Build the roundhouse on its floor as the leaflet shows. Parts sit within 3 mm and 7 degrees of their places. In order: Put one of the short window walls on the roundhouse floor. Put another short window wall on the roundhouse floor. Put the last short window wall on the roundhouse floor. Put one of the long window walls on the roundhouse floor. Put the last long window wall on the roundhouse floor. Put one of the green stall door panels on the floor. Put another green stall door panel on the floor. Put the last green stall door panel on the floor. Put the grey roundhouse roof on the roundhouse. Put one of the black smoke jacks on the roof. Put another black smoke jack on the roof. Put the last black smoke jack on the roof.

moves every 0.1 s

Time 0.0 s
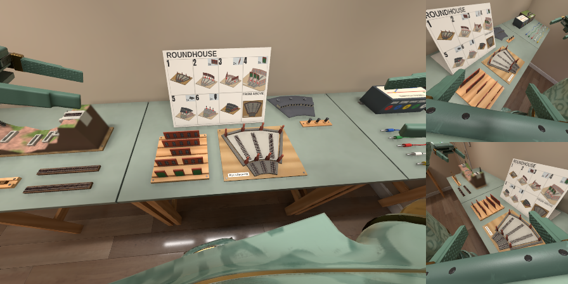C552 R580536304417538540540491591110e631558224 L445533312576550541553487417110e370549242

hold
B495499494
B483497479
B471496463
B466496458
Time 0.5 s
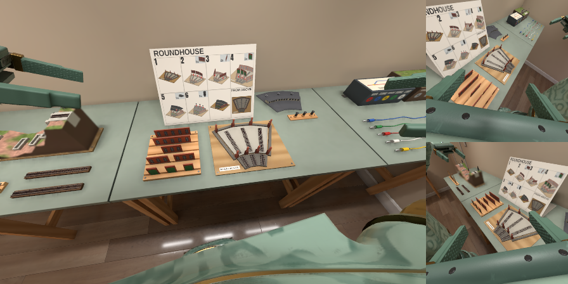C552 R580536304417539540540491591110e630558228 L445533312576550541553487416110e369549241

B472496466
R498500501 B486498483
hold
hold
hold
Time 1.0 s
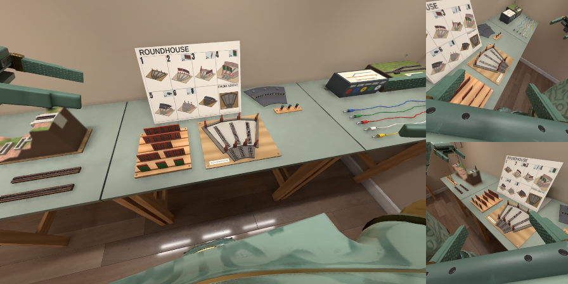C552 R580536304417539540540491591110e632558223 L445533312576550541553487417110e370549241

hold
hold
hold
hold
L500499499
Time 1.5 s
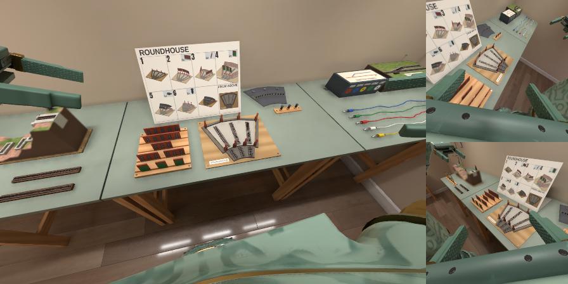C552 R580536304417539540540491591110e631558224 L445533312576550541553487417110e370549242

hold
hold
R500500500500500500460 L490501493500497501500
R500500500500500500460 L479503484500493503500
R500499499500500500460 L468504475499490505500
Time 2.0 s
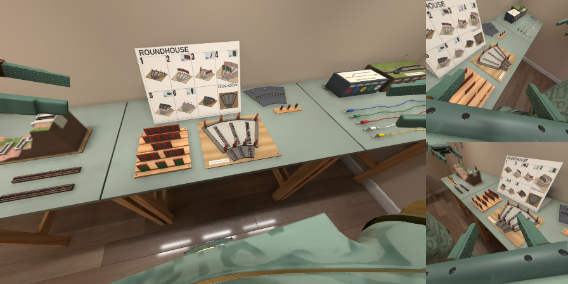C552 R580536304417538540540491591070e631558224 L439533307572552546559489420110e368547235

R500499498500500500460 L462504471499489505500
R500500499500500500460 L462505472499489505500
R500500500500500500489 L466505473499489506500e508439419
L466504473499489506500e522431422
L461503471499488506500e531446429
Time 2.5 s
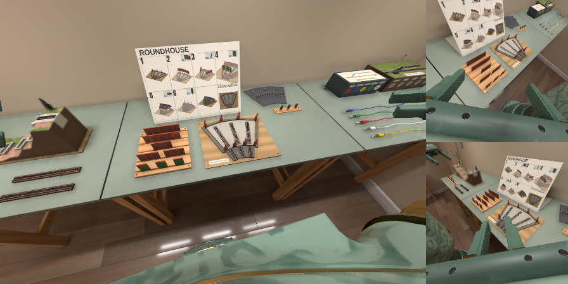C552 R580536304417538540540492591026e631558224 L421536294557559557574493433110e370523196

L459504470499487506500
L460505471499488505500
L468504476499490504500
L477503483499493504500
L487502490499496503500
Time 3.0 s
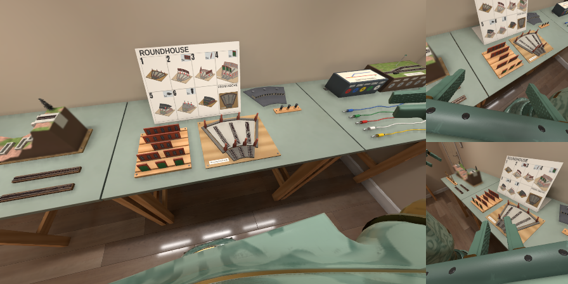C552 R580536304417538540540491591026e631558224 L403538281540563566586500448110e384513173

L494501496
hold
hold
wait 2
R500500502500500499500
R500500506499500497500
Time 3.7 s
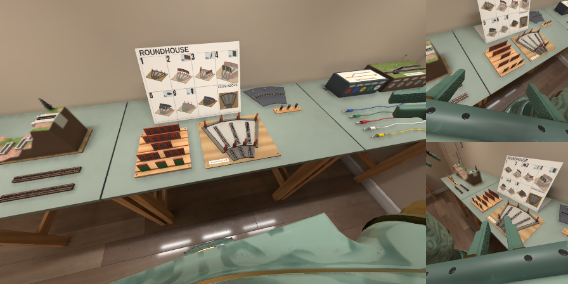C552 R580536305417539540540491591026e631557225 L402538280539564566586500449110e385512172

R499501510499499494500
R499502514498499492500
R498502518498498491500
R496502522498498490500
R493504526498497488500
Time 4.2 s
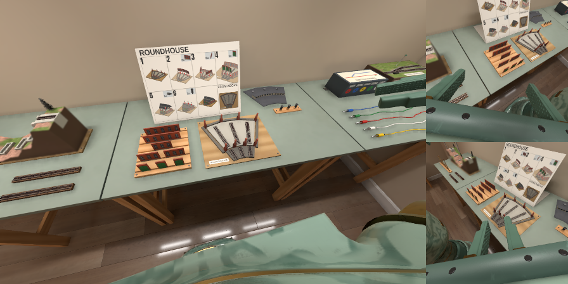C552 R579537313422552536536489593026e636548235 L402538280539564566586500449110e385512172

R489505530498496487500
R485506533498496487500
R480508536499495487500
R474510537499494487500
R468513538499493487500
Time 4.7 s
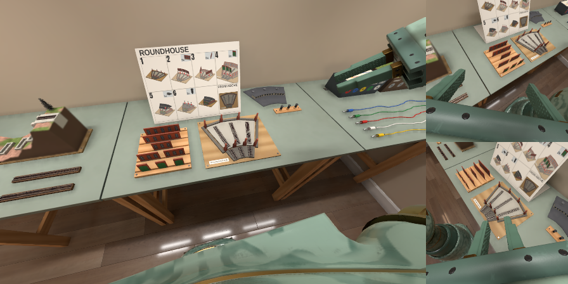C552 R570541330434570527524485596026e638535260 L402538280539564566586500449110e385512172

R461517538500492489500
R453520536500491491500
R447524533500491493500e471501564 Le500500500
R441527528499491494500e465511563
R437531522499491497500e459518558
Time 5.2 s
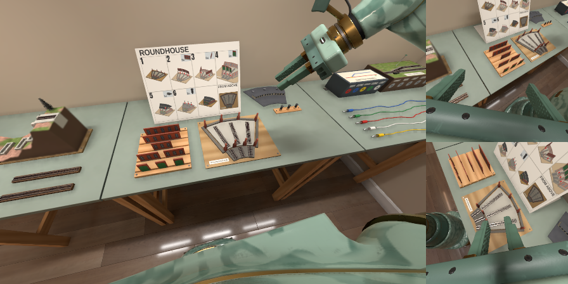C552 R545553349443581515505485599026e625533294 L402538280539564566586500449110e385512172

R434531516499491499500e457521550
R432532508498492500500e453527544
R431532502498493501500e450532538
R432531496497493503500e451534529
R435529491496494504500e452534521
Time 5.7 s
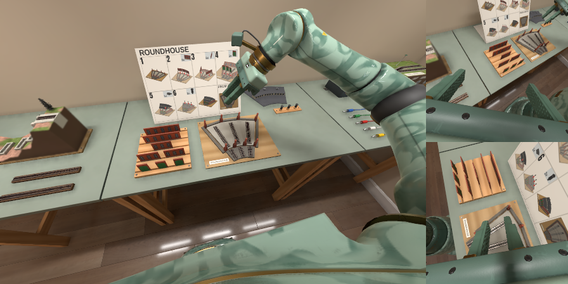C552 R509570353442581503490489599026e601547316 L402538280539564566586500449110e386512172

R440526487496495505500e454534514
R445523484496496505500e457533509
R450520482496497505500e461530504
R456516482496498504500e465526501
R464512483496498504500e470522498
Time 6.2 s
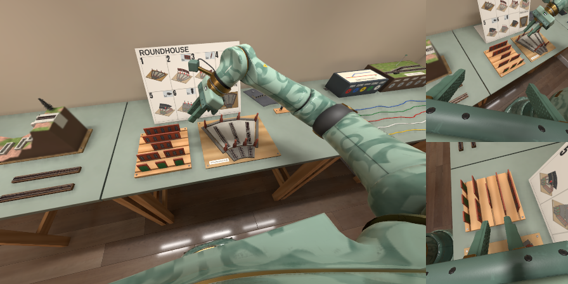C552 R481582345436576492483496598026e578563320 L402538280539564566586500449110e385512172

R471510486497499503500e476518497
R478507489498499503500e482513497
R486505492498499502500e488509497
R493502496e494505498
hold
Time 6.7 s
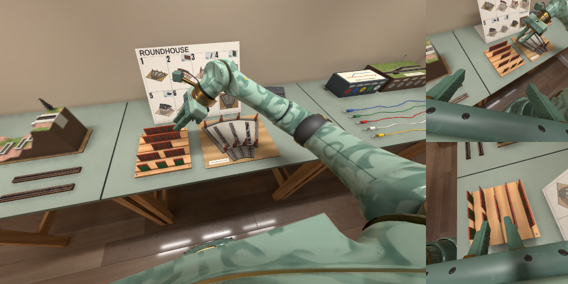C552 R470586340433573487481500598026e569570319 L402538280539564566586500449110e385512172

R500499499
hold
hold
hold
R491510498
R480520495
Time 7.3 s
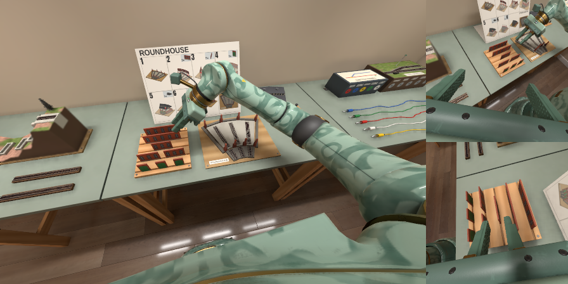C552 R469587340433573487481500598026e568570319 L402538280539564566586500449110e385512172

R471529493
R468533493
R473529494
R481522495
R488517497
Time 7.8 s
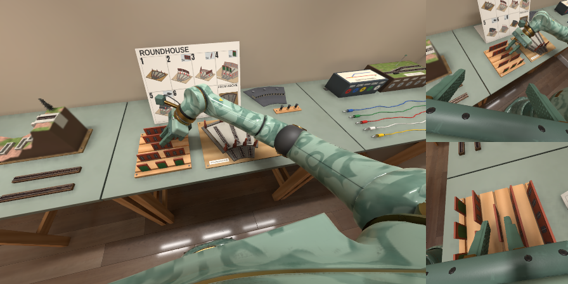C552 R455602336433573487481500598026e557576316 L402538280539564566586500449110e386512172

R492514498
R496509499
hold
hold
hold
hold
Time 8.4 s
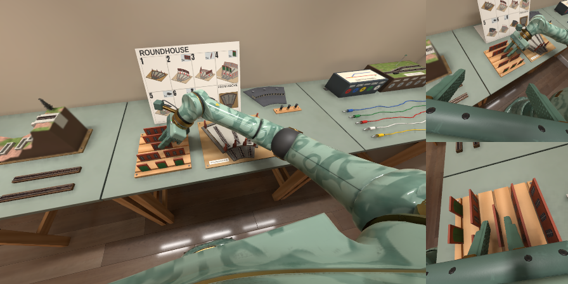C552 R453606336433573487481500598026e555578315 L402538280539564566586500449110e385512172

R500499500500500500474
hold
hold
hold
R500498500
R501487500
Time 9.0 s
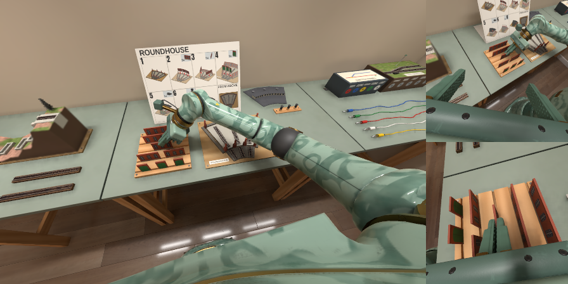C552 R453605336433573487481500598003e555578315 L402538280539564566586500449110e385512172

R501474499
R501459499e498484510
R503451502
R517461512500497500500
R534478523500494500500
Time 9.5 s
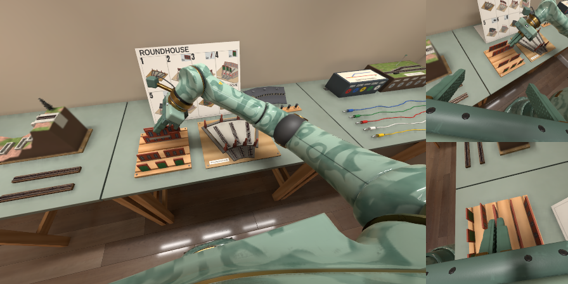C552 R456587338434573487480500598003e557569320 L402538280539564566586500449110e386512172

R545492530500493501500
R547498532500493500500
R546501532500493500500
R546501532500493500500
R547501532500493500500e516487503
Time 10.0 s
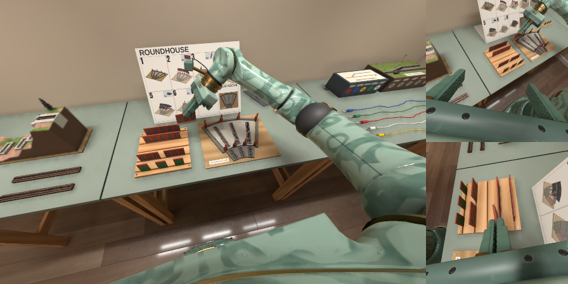C552 R480585354435573478467500595003e570562323 L402538280539564566586500449110e386512172

R547502532500493499500e511485503
R545504531501493499500e507483505
R540507527501493499500e502484505
R528513519500495500500
R515516510500498500500
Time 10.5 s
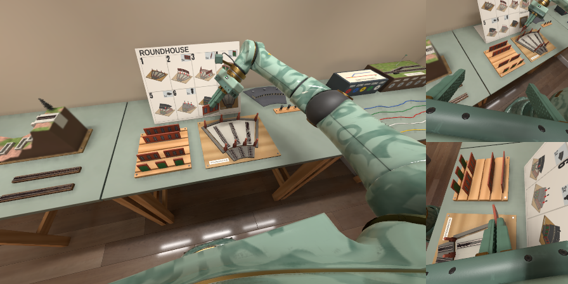C552 R501588369438573470457500590003e573555324 L402538280539564566586500449110e385512172

R505513503
hold
hold
hold
R501504499
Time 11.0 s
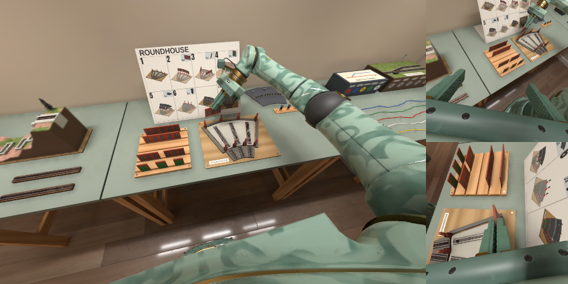C552 R502591370439573470456500590003e573556324 L402538280539564566586500449110e385512172

R501509499
R501513499
R501515500
R501517500
R500518500
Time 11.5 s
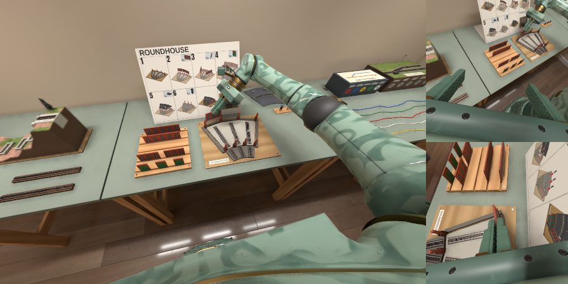C552 R503598369438573470456500590003e573559323 L402538280539564566586500449110e385512172

R500516500
R500514500
R501511500
R501508500
R501504500
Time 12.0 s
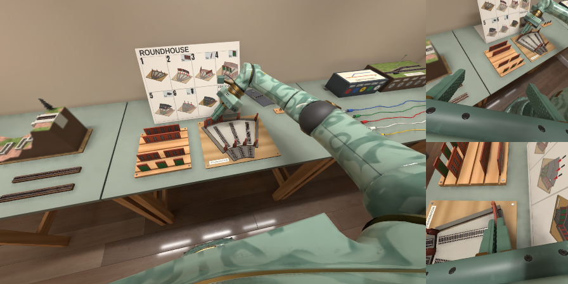C552 R503605369439573470456500590003e571561323 L402538280539564566586500449110e385512172

hold
hold
R501500500500500500523
R501499500
hold
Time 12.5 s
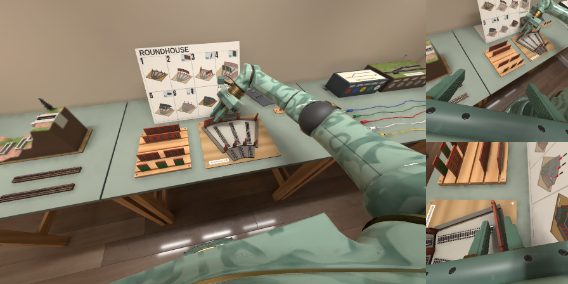C552 R503605369439573470456500590026e571562322 L402538280539564566586500449110e385512172

R500496500
R502488501
R505478501
R501471494500501500500
R493469485500503500500
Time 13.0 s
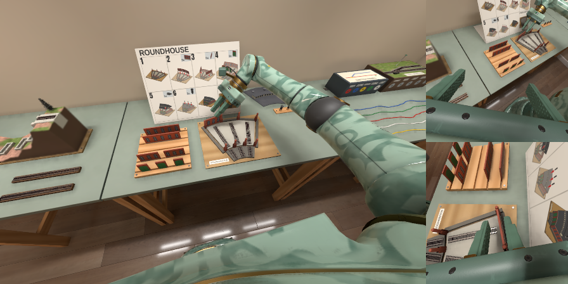C552 R503596368438573471457500590026e574559323 L402538280539564566586500449110e385512172

R481478473500505499500
R471490463500507499500
R466498459500507500500e505523490
R465498458500507500500e499523491
R465498458499507500500
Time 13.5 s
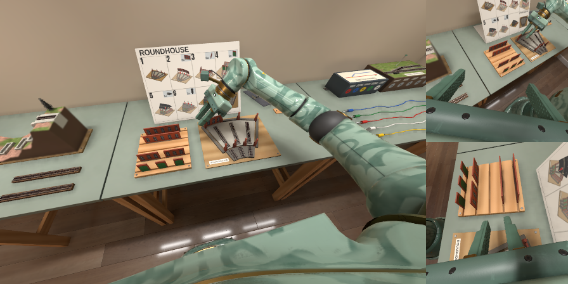C552 R487592349437575479469500595026e579566319 L402538280539564566586500449110e385512172

R465498458499507500500
R465499458500508500500
R467502460500508499500
R473510468499505500500
R479519478499503500500
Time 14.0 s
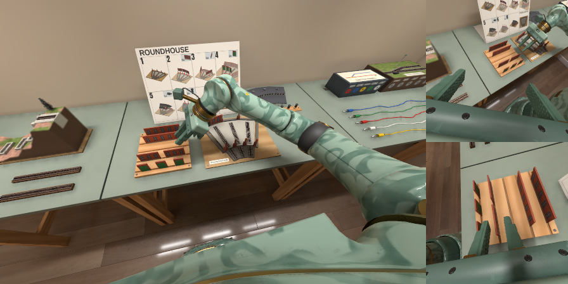C552 R472593331435575487480500598026e573574317 L402538280539564566586500449110e385512172

R487524488
R492524495
R494521499
R494516499
R496508499
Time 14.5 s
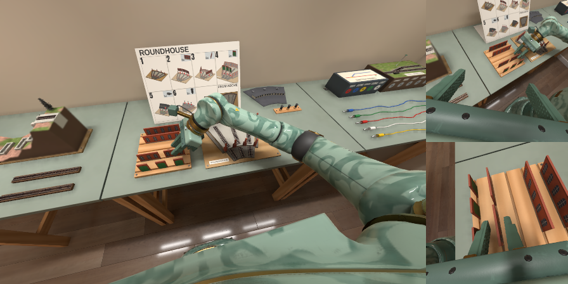C552 R466605328435575487481500598026e569579313 L402538280539564566586500449110e385512172

Re498505497
R501500500
hold
R500499500501500500474
R500499500
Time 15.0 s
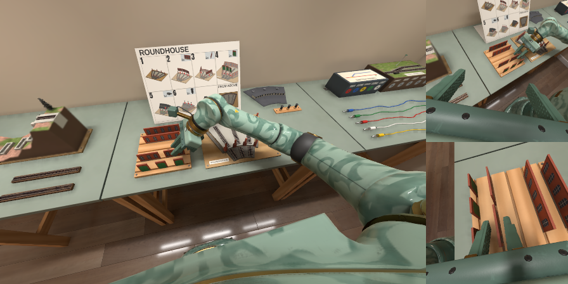C552 R466605328435575487481500598024e569581313 L402538280539564566586500449110e385512172

hold
hold
R501498500
R501489500
R500477500
R500464499
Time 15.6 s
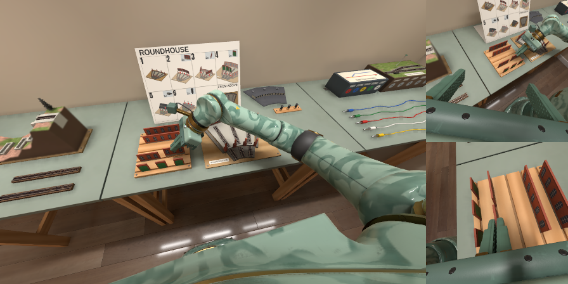C552 R466601328435575488481499598003e569579314 L402538280539564566586500449110e385512172

R502457501
R512461509
R523471519
R532485527
R537495533
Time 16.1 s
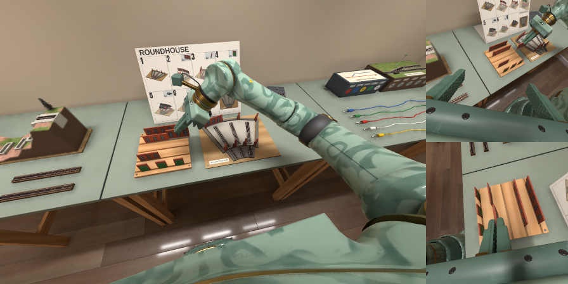C552 R473584333435575488481499598003e574569319 L402538280539564566586500449110e386512172

R539500535
R539500534e522494497
R539500534
R539500534
R539500534
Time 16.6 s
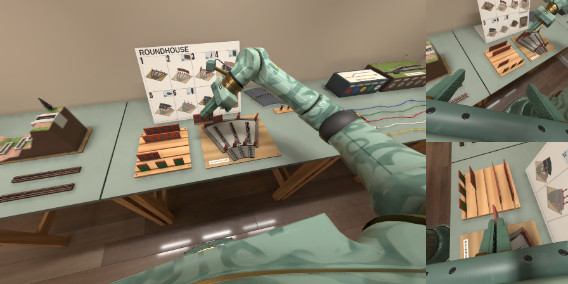C552 R495584353435575487481500598003e586564318 L402538280539564566586500449110e385512172

R539500534
R539500535
R539501534
R537504532
R532507528
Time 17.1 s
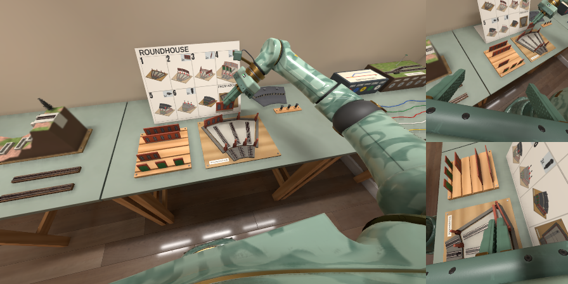C552 R516585371435575487481500598003e591557318 L402538280539564566586500449110e385512172

R521512519
R510515509
R503511503
R501504500
hold
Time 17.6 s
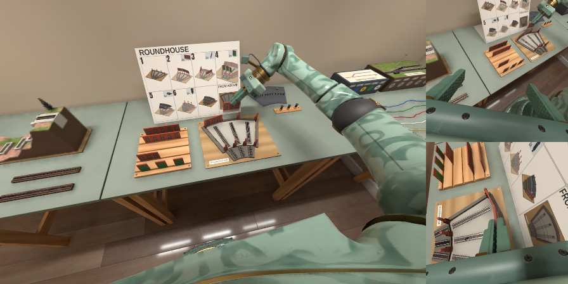C552 R522590376435575487481500598003e590557319 L402538280539564566586500449110e385512172

hold
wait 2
R500504500
R500510499
R499514499
R500516499
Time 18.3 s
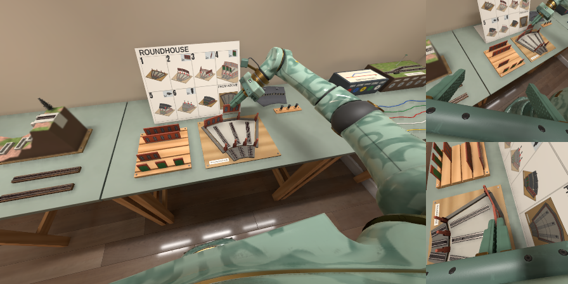C552 R522593376435575487481500598003e590559318 L402538280539564566586500449110e385512172

R500517500
R500518500
R500518500
R500516500
R500512500
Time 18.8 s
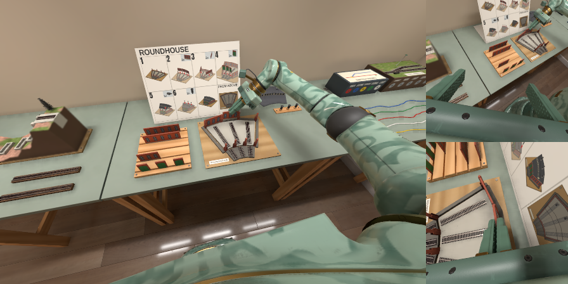C552 R522603376435575487481500598003e588562318 L402538280539564566586500449110e385512172

R501509500
hold
R500501500
hold
hold
R500500500500500500523
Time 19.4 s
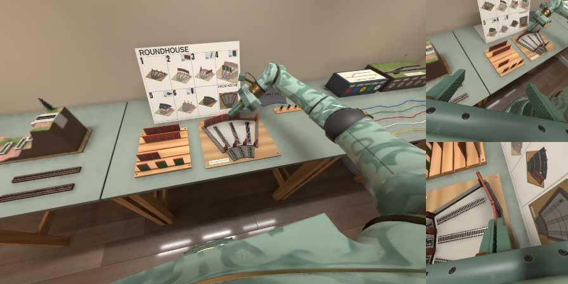C552 R522605376435575487481500598003e588563317 L402538280539564566586500449110e385512172

R500499500
hold
R500496499
R503488500
R505478500
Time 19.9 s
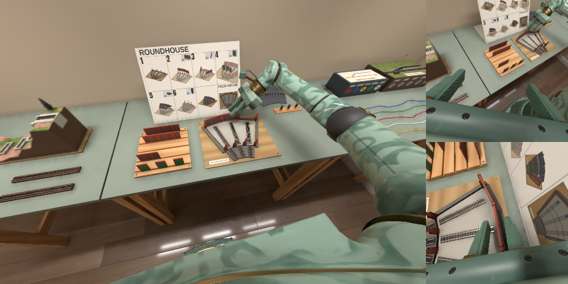C552 R522603376435575487481500598026e589562317 L402538280539564566586500449110e385512172

R499471494e506493500
R488469487
R473479478
R461491472
R454498468
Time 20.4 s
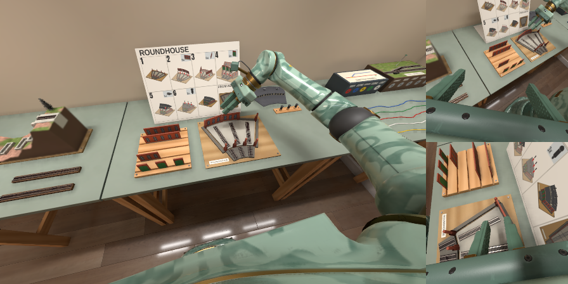C552 R510592366435575488481500598026e590562317 L402538280539564566586500449110e385512172

R453499468500500500500
R454499468
R454499468e479513502
R455499468e476512502
R454498468e473510502
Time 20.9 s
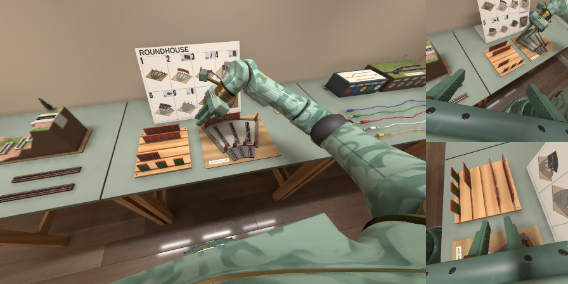C552 R486592350435575488481500598026e581568318 L402538280539564566586500449110e385512172

R454498468500500500500e471508503
R454499468e468507503
R455499468e467506502
R455499468500500500500e465505500
R455499468e462504499
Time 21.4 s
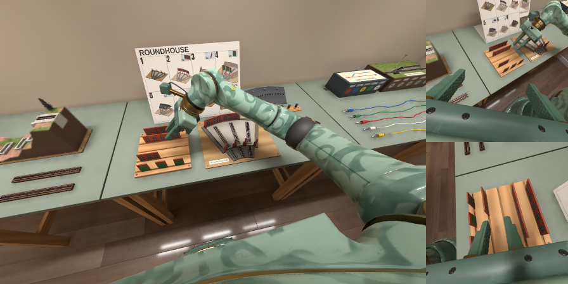C552 R461591333436576488481500598026e564572319 L402538280539564566586500449110e385512172

R456501470500500500500e462503497
R463510476e469507494
R473519483500500500500
R484524490
R491524496
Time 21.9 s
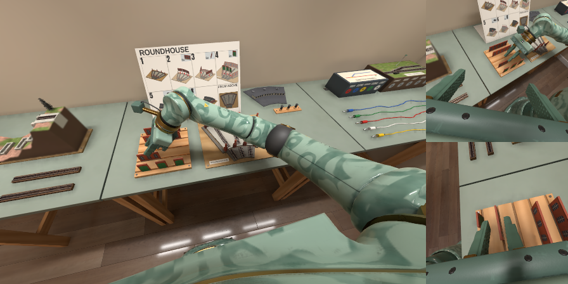C552 R446599324436576488481500598026e549575316 L402538280539564566586500449110e385512172

R494520499
R495516499
R497509499
hold
hold
hold
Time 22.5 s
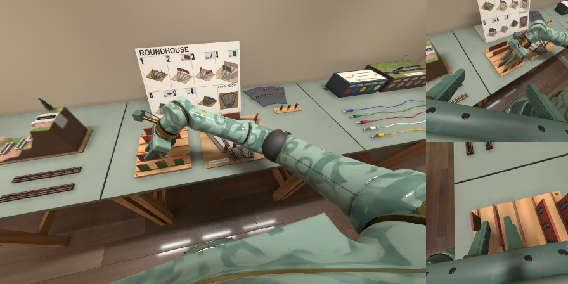C552 R444605323436576488481500598026e548578314 L402538280539564566586500449110e385512172

hold
R500500500500500500474
hold
hold
hold
R501497499
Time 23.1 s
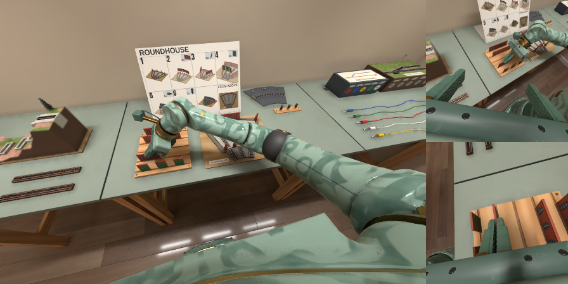C552 R444605323436576488481500598003e548578314 L402538280539564566586500449110e385512172

R501488499
R500476500
R500462500
R503454501
R516461508500501500500e509483511
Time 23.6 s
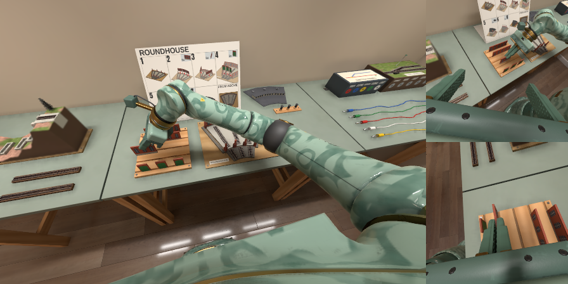C552 R444591324436576488481500598003e547571318 L402538280539564566586500449110e386512172

R530474516500502500500
R541487522500503500500
R546496525500503500500
R548500526499503500500
R547501526499503500500
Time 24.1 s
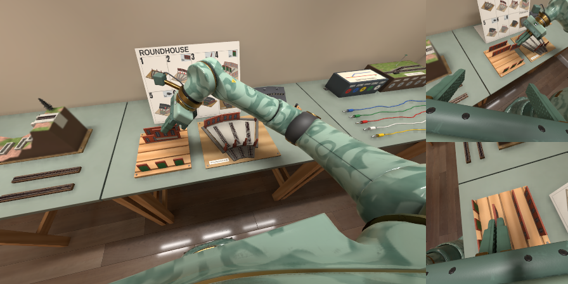C552 R465584335435576491486500599003e565568320 L402538280539564566586500449110e385512172

R547500527500504500500e538500495
R547500527500504500500e536499493
R547500526500503499500e535497493
R547500526500503499500
R548501526500504500500
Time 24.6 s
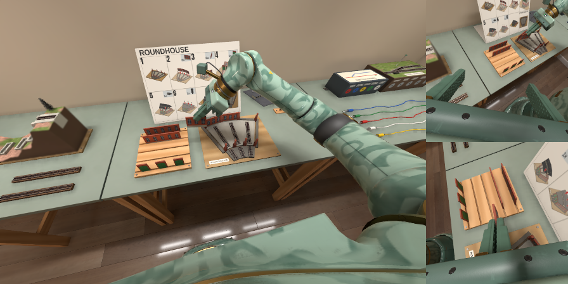C552 R490584349435576495493500600003e584567317 L402538280539564566586500449110e385512172

R548500526500504500500
R547500526500504500500
R547499526500503500500
R547500526500503499500
R547500526500504499500
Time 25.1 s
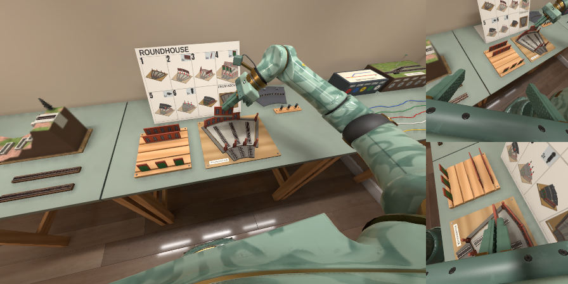C552 R513584361435576499498500600003e599562312 L402538280539564566586500449110e385512172

R547500526500504500500
R547500526501504500500
R545503525501504500500
R540507522500503499500
R527513515500502499500
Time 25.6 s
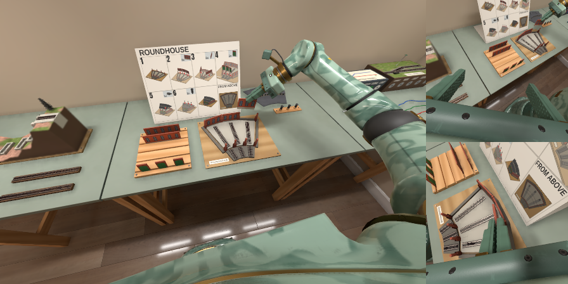C552 R539585375435576504506500600003e606558310 L402538280539564566586500449110e385512172

R513516507
R504511502
R501504500
hold
hold
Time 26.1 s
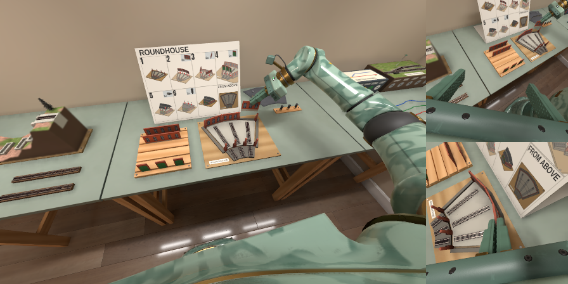C552 R542590377435576504507500600003e606559309 L402538280539564566586500449110e385512172

R500504499e498506499
R499509499
R499514499
R500516500
R500517499
